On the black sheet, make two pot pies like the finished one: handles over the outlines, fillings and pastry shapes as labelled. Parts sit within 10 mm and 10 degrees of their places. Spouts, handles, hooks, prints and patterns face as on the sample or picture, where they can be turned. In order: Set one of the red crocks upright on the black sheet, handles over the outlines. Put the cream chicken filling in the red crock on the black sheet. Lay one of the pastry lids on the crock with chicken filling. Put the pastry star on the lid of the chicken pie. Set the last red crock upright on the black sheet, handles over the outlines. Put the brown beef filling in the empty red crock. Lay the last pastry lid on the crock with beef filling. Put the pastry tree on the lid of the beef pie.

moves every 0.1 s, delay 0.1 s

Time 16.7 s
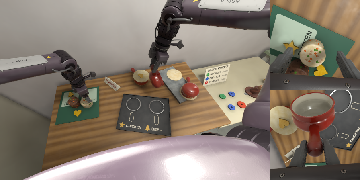C556 R521608355486599496531501405031e586524311 L423650339500600500549500413086e394543281

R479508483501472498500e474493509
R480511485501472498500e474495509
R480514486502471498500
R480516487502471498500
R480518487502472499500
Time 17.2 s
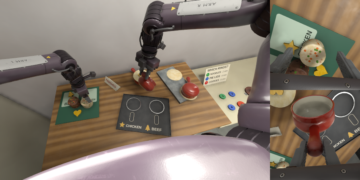C556 R509615347493599492577500436031e574522315 L423650339500600500549500413086e394543281

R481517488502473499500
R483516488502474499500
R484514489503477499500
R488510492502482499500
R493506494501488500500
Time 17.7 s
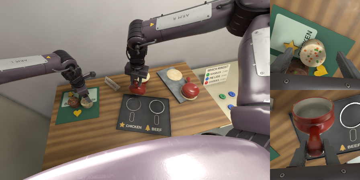C556 R499625341498600494598500479031e562523318 L424650339500600500549500413086e394543281

R497502497501494500500
R500499498
hold
hold
hold
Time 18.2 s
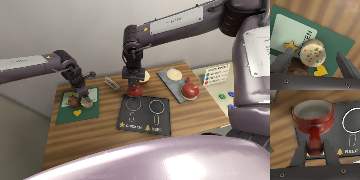C556 R497626341499600494599500487031e561524318 L424650339500600500549500413086e394543281

hold
R501498500
R502498501e497499500
Re496499500
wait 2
R501501496
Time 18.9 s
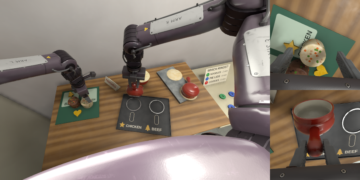C556 R498626341499600494599500487031e561523318 L424650339500600500549500413086e394543281

R500505493
R499509489
R499511486500501501500
R499513485
R499513485501501501500
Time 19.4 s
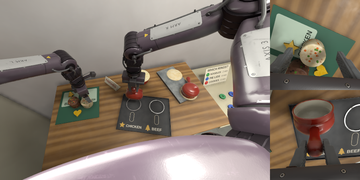C556 R497632336498600494599501486031e561526319 L424650339500600500549500413086e394543281

R499511485
R499509485
R498508481501500500500
R498511475501500500500e493504502
R497513468502500500500
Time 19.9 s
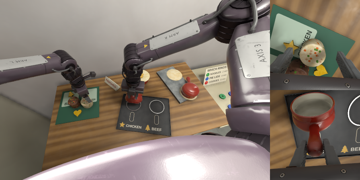C556 R496638326498600497599502485031e560529321 L423650340500600500549500413086e394543281

R497518462502500499500
R497523462502500499500
R497526466503500500500
R498531476503500500500
R499534486503500500500e480523503
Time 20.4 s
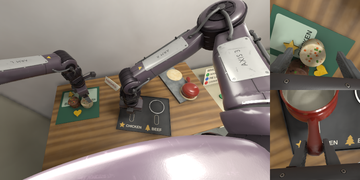C556 R494652309499600502599502486031e552538323 L424650340500600500549500413086e394543282

R500533494503500500500e483520502
R501528499502500500500e493525502
R501520500501500500500e501525502
R502512500501501500523e501516501
R502505500e501508501
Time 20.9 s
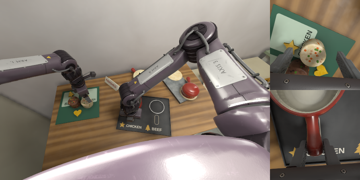C556 R493666308499600506599502485031e548549324 L424650340500600500549500413086e394543281

Re502504501
hold
hold
hold
hold
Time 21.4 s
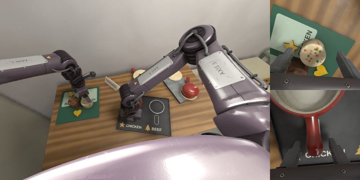C556 R494666308499600506599502485054e548550324 L424650340500600500549500413086e394543281

hold
R500490498 L497498497
R501480498 L493497495
R505473502501502500500 L490498493500499501500
R511469508502506499471 L488499492
R520471518503513499500 L489501493
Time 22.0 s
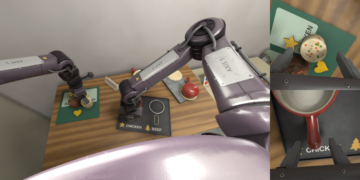C556 R496655310500600508598502481054e553543324 L419650337499600500550500413086e392542279

R529476529504518499500 L492502495
R537485539505523499500e535488495 L497501497
R543493545506527499500e534493494 L500500499
R544498548507528500500e537506493
R544502548508528500500e537512492
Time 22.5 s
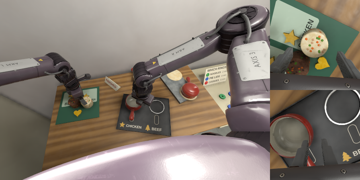C556 R515648331506598516580505440025e572539321 L417651336499600500549500413086e390543278

R545504547509528501500
R545505547510528501500
R543506547510527502500e523514492
R543506548510527503500e520517493
R544506548510527503500
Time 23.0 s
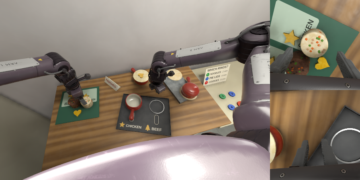C556 R539652358515595527539520410025e587546316 L417650336499600500550500413086e390543278

R544506547511527504500
R543505547512527505500
R543504547513526505500
R543503547513525506500e500509501
R542503547513525506500
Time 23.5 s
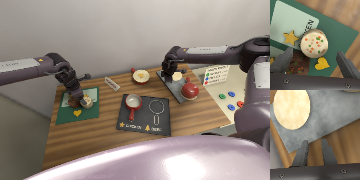C556 R564655384523590538489541409025e592551313 L416650336499600500550500413086e390542277

R539501545513523506500
R534500539512521506500
R526500529509516505500
R517499519506510504500
R508499509504505502500
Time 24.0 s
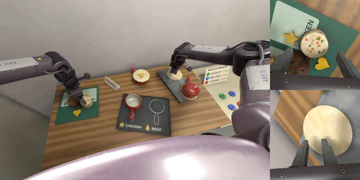C556 R581655403529585544455553428025e589556314 L416649336499600500550500413086e390542277

L499499498
hold
hold
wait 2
R498499499
hold
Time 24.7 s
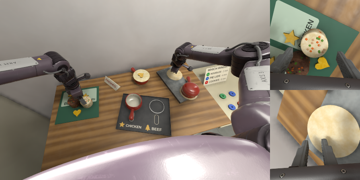C556 R582655404529584545454554430025e589557314 L416649336499600500550500413086e390542277

hold
hold
L500505499
L499510499
R499499498 L499515499
